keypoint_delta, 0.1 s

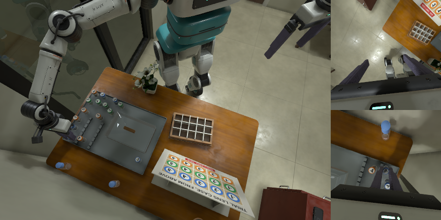R -445 800 179, -2 99 -14, -98 0 19, 22. L 424 472 422, 0 100 0, -93 0 -38, 128. Base. Camera 852, 1 93 37, 100 -1 0

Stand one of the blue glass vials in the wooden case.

R500483500489500503512500499 B500500500
